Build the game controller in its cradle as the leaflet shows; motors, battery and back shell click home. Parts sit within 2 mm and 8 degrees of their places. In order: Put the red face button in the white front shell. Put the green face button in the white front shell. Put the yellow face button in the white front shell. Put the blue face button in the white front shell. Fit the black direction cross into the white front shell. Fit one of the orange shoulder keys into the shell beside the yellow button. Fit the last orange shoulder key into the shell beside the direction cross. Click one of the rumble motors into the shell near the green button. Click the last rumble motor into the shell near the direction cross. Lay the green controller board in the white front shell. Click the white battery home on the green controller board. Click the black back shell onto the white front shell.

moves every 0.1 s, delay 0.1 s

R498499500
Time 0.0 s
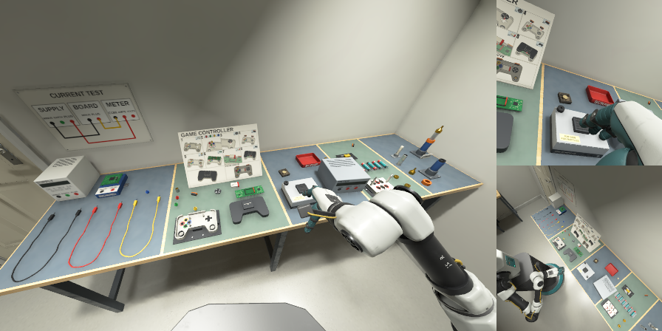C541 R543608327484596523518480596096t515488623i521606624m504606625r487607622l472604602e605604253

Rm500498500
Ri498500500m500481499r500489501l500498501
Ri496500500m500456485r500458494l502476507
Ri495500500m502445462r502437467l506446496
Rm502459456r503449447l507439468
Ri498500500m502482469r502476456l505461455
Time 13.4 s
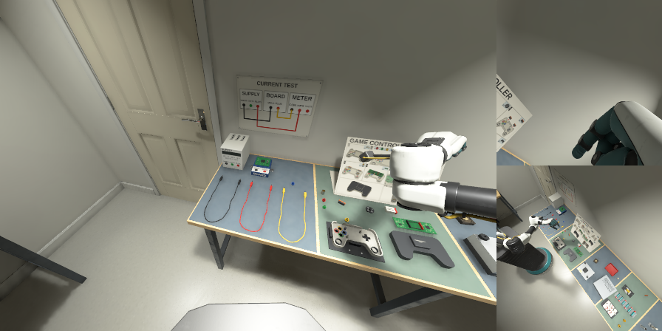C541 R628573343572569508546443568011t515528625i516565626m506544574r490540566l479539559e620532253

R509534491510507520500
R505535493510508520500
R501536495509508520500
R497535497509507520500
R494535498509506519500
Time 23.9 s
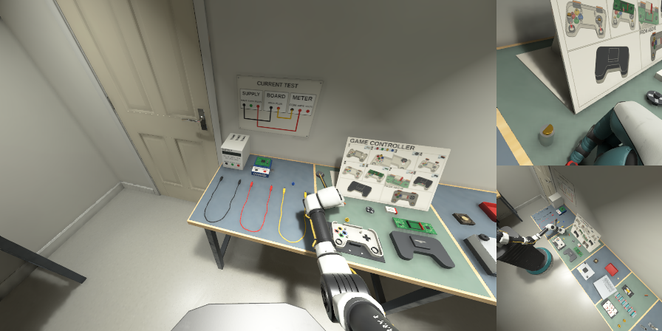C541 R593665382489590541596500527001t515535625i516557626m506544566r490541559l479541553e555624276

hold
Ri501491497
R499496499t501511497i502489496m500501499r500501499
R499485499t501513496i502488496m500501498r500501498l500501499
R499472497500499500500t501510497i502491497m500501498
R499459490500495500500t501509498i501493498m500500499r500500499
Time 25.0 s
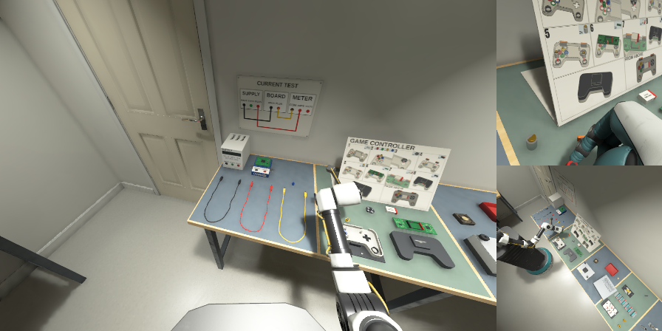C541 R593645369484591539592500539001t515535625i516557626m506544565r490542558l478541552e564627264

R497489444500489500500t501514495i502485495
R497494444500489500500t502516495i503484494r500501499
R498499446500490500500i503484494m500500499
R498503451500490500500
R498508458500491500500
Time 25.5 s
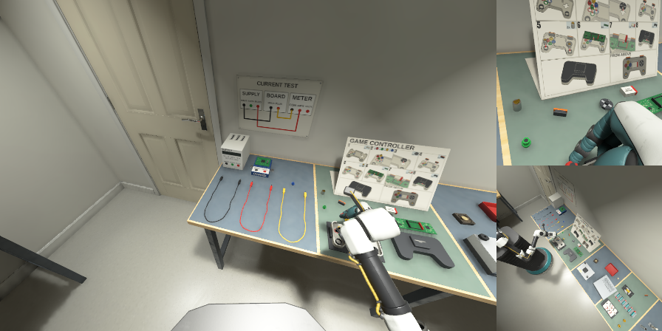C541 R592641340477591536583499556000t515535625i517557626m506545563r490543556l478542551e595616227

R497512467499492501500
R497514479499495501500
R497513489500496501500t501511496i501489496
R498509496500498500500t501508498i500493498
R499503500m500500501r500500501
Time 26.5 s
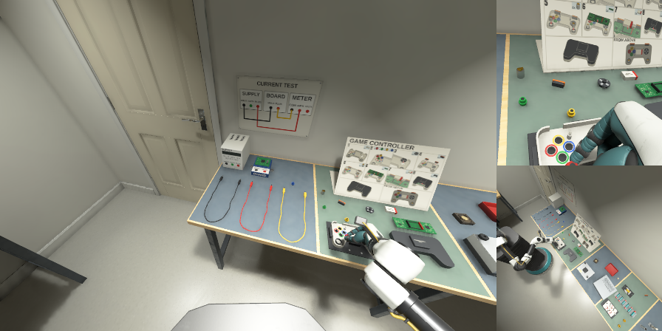C541 R591647327473591532576500565001t515535625i516557626m507545564r490542557l479541552e607600217

R498499503
hold
hold
hold
R500503509
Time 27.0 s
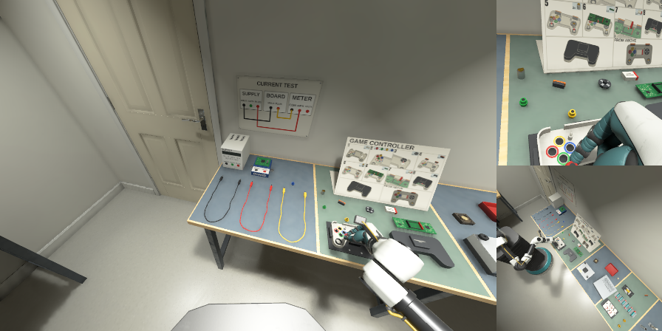C541 R591647327473591532576500565001t515535625i516557626m506545565r490542557l479541552e606601217

R501506518
R501509528
R501510531
R500514526
R500518517t501509497
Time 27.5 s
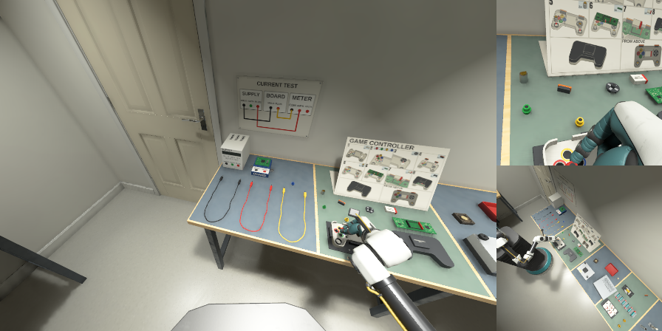C541 R592652338472591532576500565001t515535625i516557626m506545565r490542557l479541552e591619226

R500517508
R500514502i501492497
R499507500
Rt501508498
R499499500r500500501l500500501
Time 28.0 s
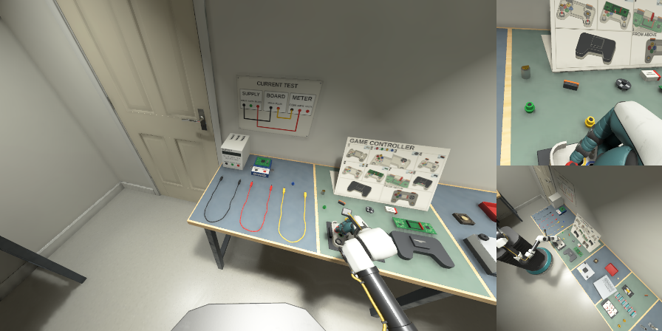C541 R592659341473591532576500565001t515535625i516557626m507545565r490542557l479541552e585623228

hold
hold
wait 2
R500498499
hold
hold
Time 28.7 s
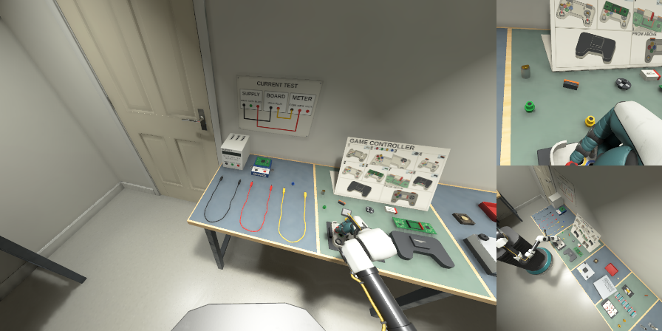C541 R592659340473591532576500565001t516535625i516557626m507545565r490542558l478541553e586623228

hold
R499500501
R499502501501500499500
R499504500
R500505500501500499500
R500505500501500499500
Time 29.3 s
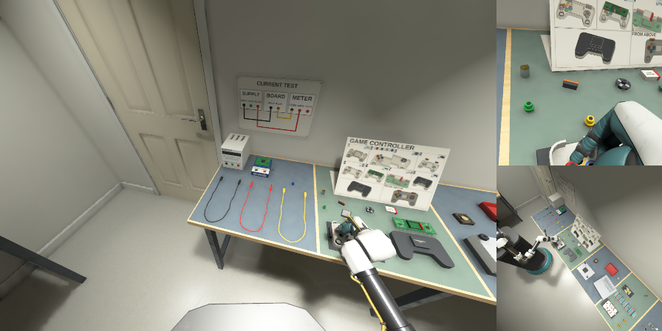C541 R592660341473590533576498565001t516535625i516557626m507545565r490542558l478541553e584623227

R499504500
R498503500
R499502500
R499502500
hold
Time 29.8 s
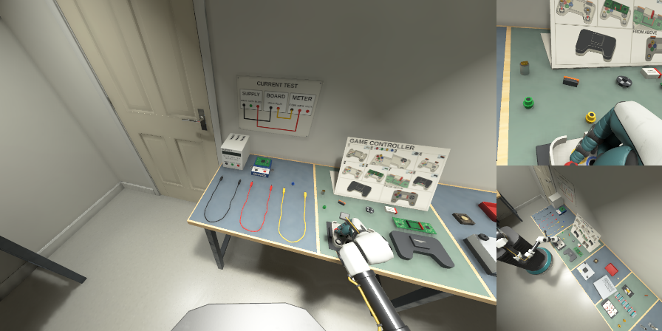C541 R593663341474590534576497565001t516535625i516557626m507545565r490542558l478541553e583624227

hold
Rt501507498i501494498
Rt500502499i500498499
R499499500t500499500i500501500
Rt500496500i500503500
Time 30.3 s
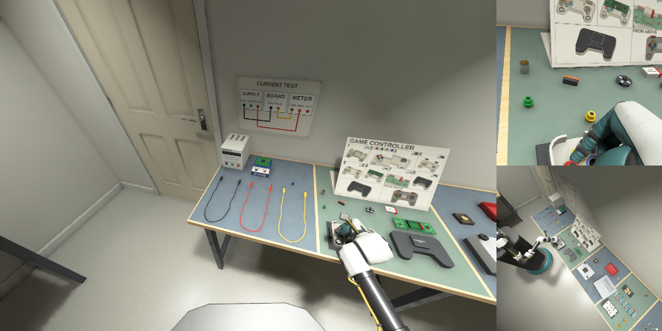C541 R592663341474590534576497565001t516535625i516558626m507545565r490542558l478541553e583624227

Rt500494500i500504500
Rt499494500i499505499m500500502r500500502l500500502
Rt499495500i499503500m500499507
Rr500497504l501498503
Rt499497500m500501504r500498504l501498503
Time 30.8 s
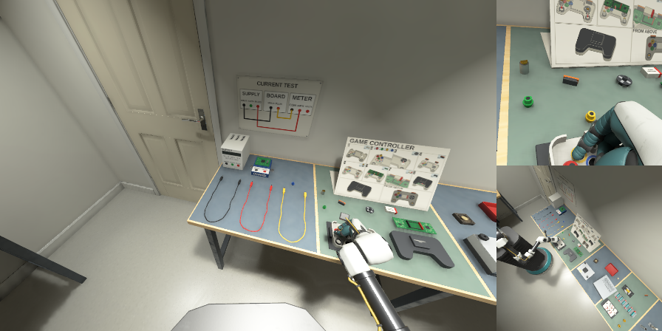C541 R592663341474590534576497565009t516530624i515563625m507544567r490542560l478541554e583624227

R499498500m500500502r500499505l500499504
R498498500t498499500m500500502
Rt499501500l500500502
Rt500503500m500500502
hold
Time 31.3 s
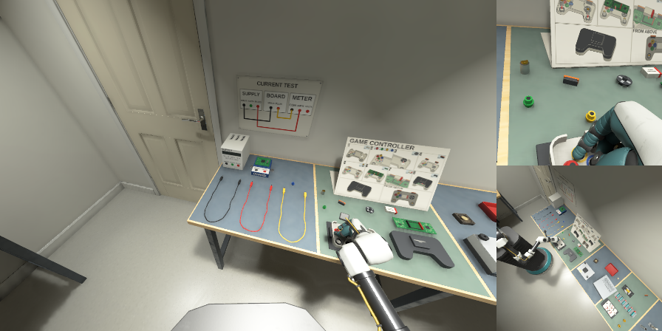C541 R592663340474590534576497565010t515529624i515564626m507544573r490540566l478539559e583624227

hold
hold
R499486500
R499474503
R499470517500503500500
R499475534499506500500t500498500i500502499
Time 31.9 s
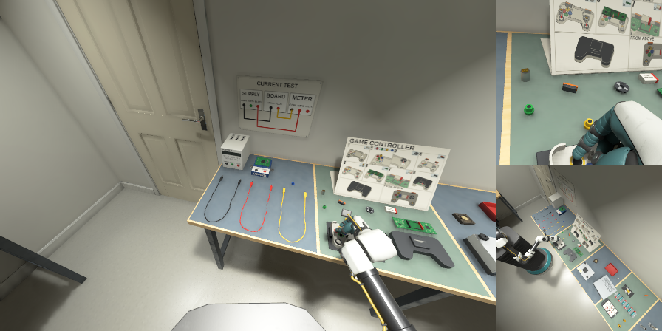C541 R592655343475590535577497564009t515530624i515564626m507544574r490540566l478539559e585623230

R499487548498508500500
R498498553498509500500
R498510547499508501500i500501500
R498514536499507501500
R499517521500505500500
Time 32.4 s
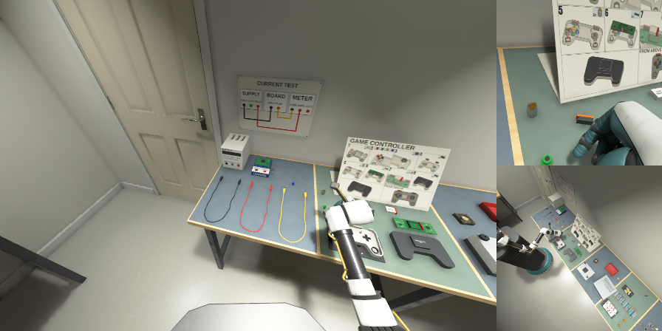C541 R592655363478591535584500554011t515528624i515565625m507544574r490540566l478539559e571629252

R499515511500504500500
R499510503
hold
hold
hold
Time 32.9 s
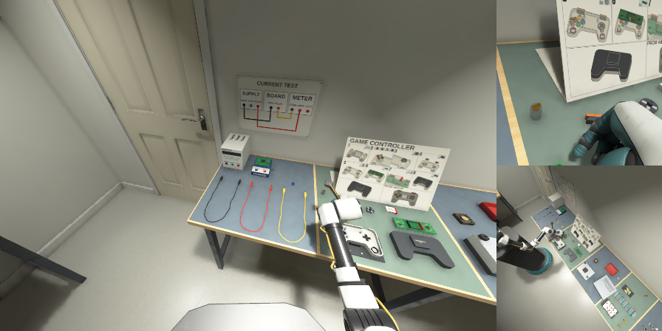C541 R592660368479591536586500550011t515528624i515565625m507544574r490540566l478539559e565629260

hold
hold
R499498498
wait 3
R497504504
R495509508
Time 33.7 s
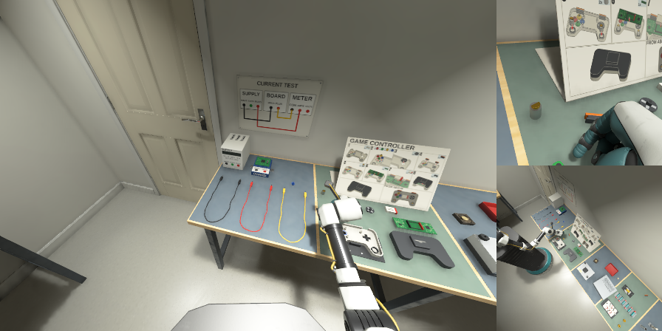C541 R592661369479591536586500550011t515528624i515565625m507544574r490540566l478539559e565629260

R494511508
R496508506
R497505504
R498502502
hold
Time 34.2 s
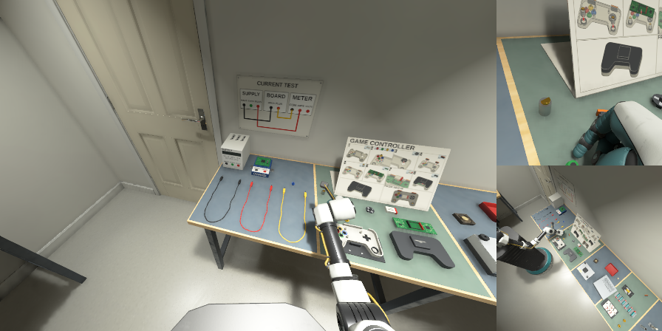C541 R590665372479591536586500550011t515528624i515565625m507544574r490540566l478539559e562629262

R499499499
Rt500505500i500496500
hold
Rt500505500i500496500
Rt500504500i500496500
Rt500504500i500496500
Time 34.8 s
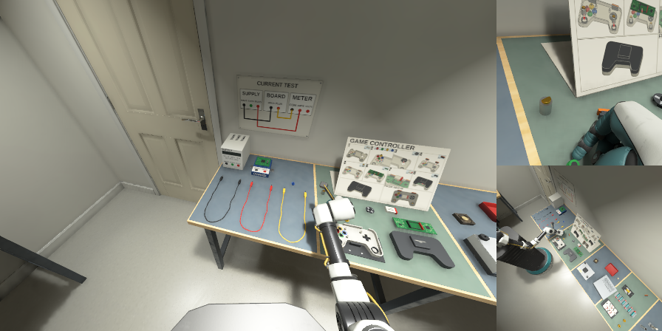C541 R590666372479591536586500550004t515533624i515561625m507544574r490540566l478539559e562629263

Rt500504500i500496500
Rt500503499i500497499
Rt501507498i501494498m500499498r500500498l501500498
Rm500500497r500500497
Rt501509498i501492498l501500497
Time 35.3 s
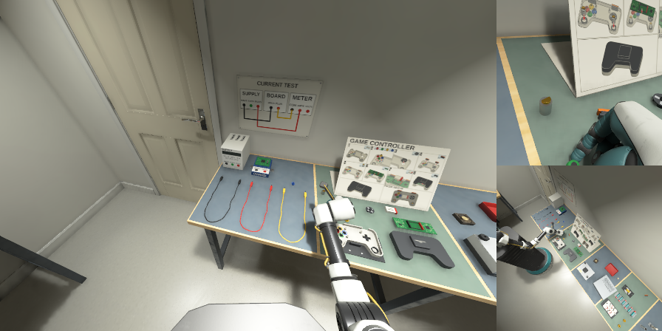C541 R590665372479591536586500550001t515535624i516559625m507544573r490540565l479539558e562629263

Rt501510497i502491497m500500497r500500497
Rt500507498i501493498m500500497r500500497l500500498
Rm500500497l500500498
Rm500500497r500501497l500501498
R499492499m500500497
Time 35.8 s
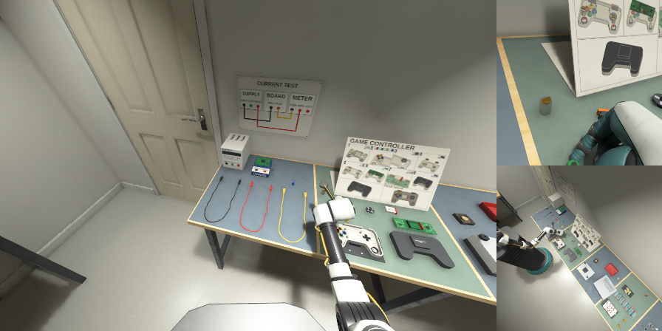C541 R590665372479591536586500550000t515536624i516559625m507544569r490540561l479539555e562629263

R499481499
R501470491500498500500t501507498m500500498r499501499l500501499
R503465478500496500500
R505469461500494500500
R506478451500493500500t501508498i501492498r500501499
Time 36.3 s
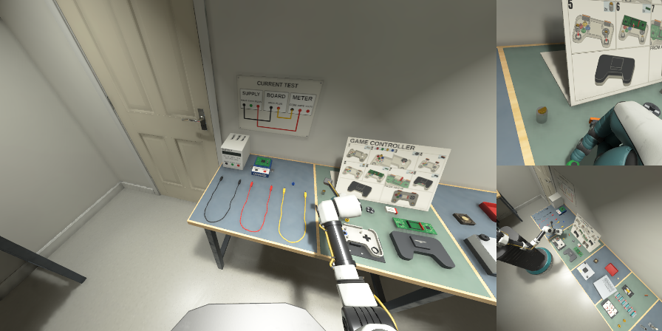C541 R591654366478591535585500553000t515536624i516559625m507544565r490542559l478541553e569629255

R506489445500492500500t501510497i501491497m500500499r500501498l500501499
R506497445500492500500t502511496i502489496m500501498l500501498
R504504451500493501500t502512496i502488496
R503511461500494501500t502514495i502487495r500501499
R501516475
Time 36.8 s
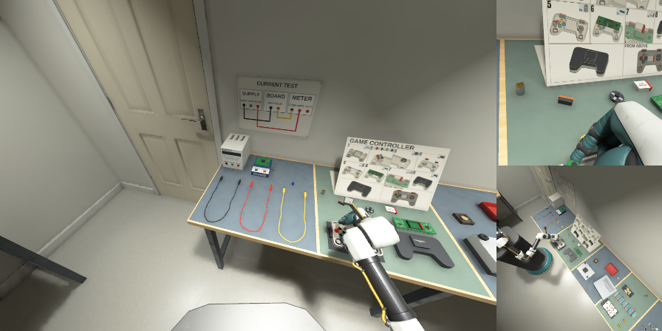C541 R594651343474591533578500562000t515536624i516558625m507545564r490542557l478542551e589621231

R500518488499498500500t501510497i501491497m500500499
R499514498t501506498i501495498
Rm500499501r500499501l501500501
Ri501494498
Rl501499501
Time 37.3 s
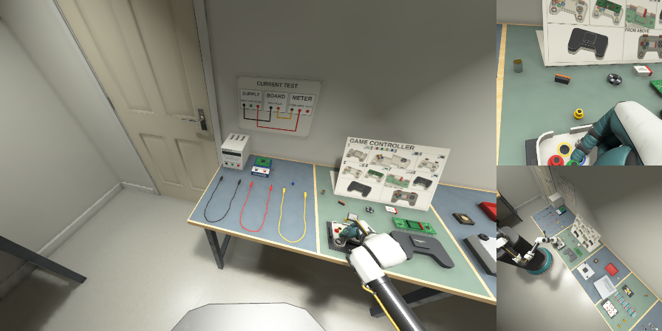C541 R594659336473591531576501565001t515536624i516559625m507545564r490543557l478542552e592618223

hold
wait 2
R499499501
R499499502
hold
hold
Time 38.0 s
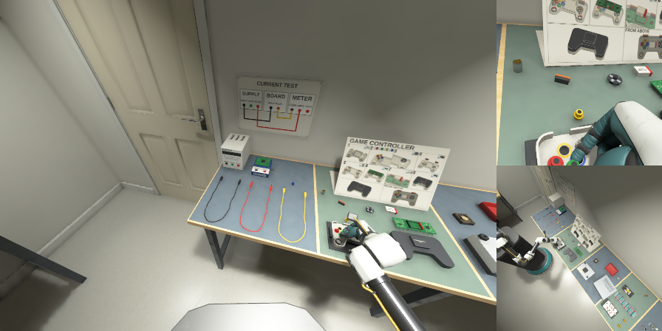C541 R595659336473591531576501565000t515536624i516559625m507544564r490542557l479541552e591618224

hold
R499500500501500500500
R499502500501500499500
R499504500501500498500
R498505501502500498500
R498505500
